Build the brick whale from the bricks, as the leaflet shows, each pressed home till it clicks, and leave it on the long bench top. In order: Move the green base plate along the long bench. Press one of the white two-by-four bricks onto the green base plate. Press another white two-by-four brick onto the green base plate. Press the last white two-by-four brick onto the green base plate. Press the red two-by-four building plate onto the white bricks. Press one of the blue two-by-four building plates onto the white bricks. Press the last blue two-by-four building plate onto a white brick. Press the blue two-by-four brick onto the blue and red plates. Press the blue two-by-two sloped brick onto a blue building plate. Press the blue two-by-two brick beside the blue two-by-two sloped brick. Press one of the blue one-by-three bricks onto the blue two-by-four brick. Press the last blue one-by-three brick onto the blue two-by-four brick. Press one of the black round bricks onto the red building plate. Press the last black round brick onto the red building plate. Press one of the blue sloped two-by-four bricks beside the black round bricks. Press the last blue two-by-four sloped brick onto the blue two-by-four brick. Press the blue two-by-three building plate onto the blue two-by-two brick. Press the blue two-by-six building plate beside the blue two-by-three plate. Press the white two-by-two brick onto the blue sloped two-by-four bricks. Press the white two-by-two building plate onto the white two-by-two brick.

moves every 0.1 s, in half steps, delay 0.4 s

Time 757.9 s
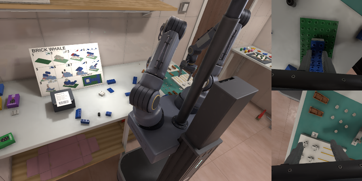C539 R611658497500600500419500558066e626534455 L544677473500600500581500441024e549552432

L499522496
L499526496
hold
hold
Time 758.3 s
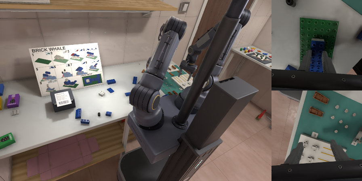C539 R611658497500600500419500558066e626534455 L544678473500600500581500441024e549552433

R505498485 L499512496500500500510
R515498471 L499500498500500500509e496498499
R524498455 L499496498e494498500
R530498447
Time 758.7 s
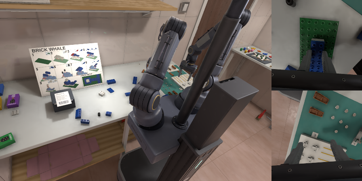C539 R611658496500600500419500558066e626534455 L544678473500600500581500441024e549552433

R526498448
R522498456 L499492498
R516498467 L494476500500502500500
R511498477 L486462503500504500495
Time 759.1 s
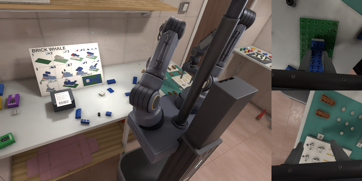C539 R617658487500600500419500558066e632534449 L544677473500600500581500441033e548552433

R504498488 L461464510500508500500
L434474517500512500500
L406490528500516500500
L391504533500520500500
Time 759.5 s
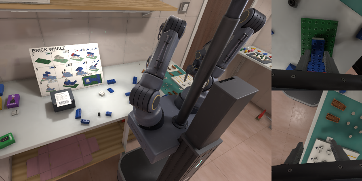C539 R620658482500600501419500558066e638534442 L543673474500600500580500440028e547549430

L379512537500522500500
L379512537500524500500
L377514536503526501500
L381514535503526501500
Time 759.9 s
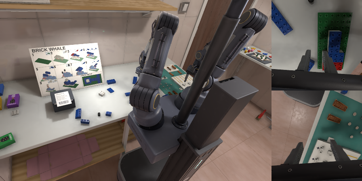C539 R620658482500600500419500558066e638534442 L525670479500600500572500431028e535549434

L387512534500522500500
L396510531500520500500
L408510527500516500500
L425508523500512500500
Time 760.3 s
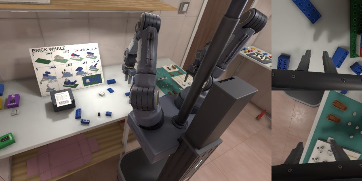C539 R620658482500600500419500558066e638534442 L499674487500600500559500419028e516554440

L449506516501508502500
L463502509503504501500
L478502504
L490500502
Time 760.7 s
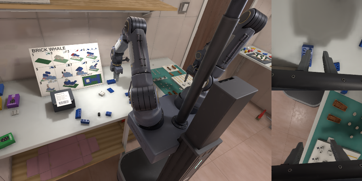C539 R620658482500600500419500558066e638534442 L480676493500600499548499413028e504561444

L498500501500502500500
hold
L501498497500500500500
hold
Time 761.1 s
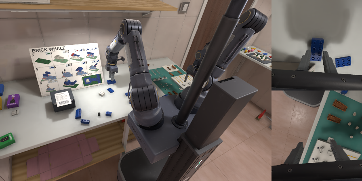C539 R620658481500600500419500558066e638534442 L475676495500600500547500412028e501563444

L499498498
hold
L499500498
L501508496
L500516494
L501518496
L499516498
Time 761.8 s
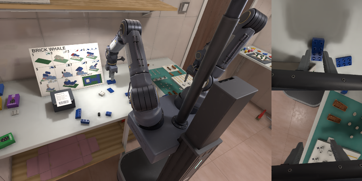C539 R620658482500600500419500558066e638534442 L475676495500600500546500411028e500564445

L499512498
L499508498
hold
L502502499500500500483
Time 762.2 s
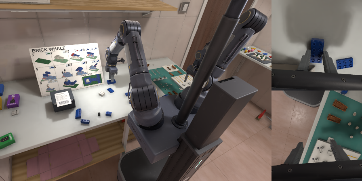C539 R620658482500600500419500558066e638534442 L475680495500600500546500411028e500565446

hold
hold
hold
hold
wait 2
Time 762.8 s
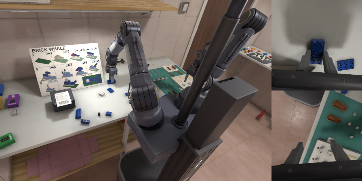C539 R620658481500600500419500558066e638534442 L475681495500600500546500411028e500566446

hold
L501484497
L504464494500498500500
L519446487500494500500
L540444475500490500500
L572452457500484500500
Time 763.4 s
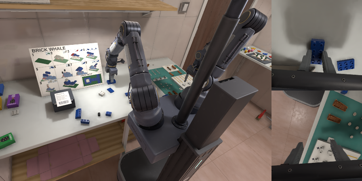C539 R620658482500600500419500558066e638534442 L475680495500600500546500411024e500565446

L598466441500480500500
L612478432500476500500
L618482428500472500500
L618484428498472501500
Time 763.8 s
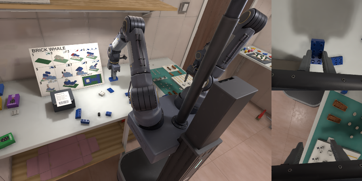C539 R620658482500600500419500558066e638534442 L483670490500600500553500415024e507555439

L615486431497474499500
L613488431499474498500e567470450
L604490435500476500500e561476452
L587502445500482500500e554488466
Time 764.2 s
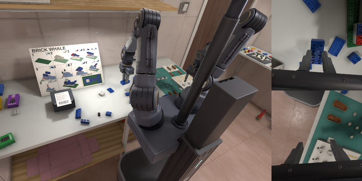C539 R620658481500600500419500558066e638534442 L510665474499600500569501428024e523545430

L569516456500488500500
L542526474499492498500
L517526489499496498500
L504520494
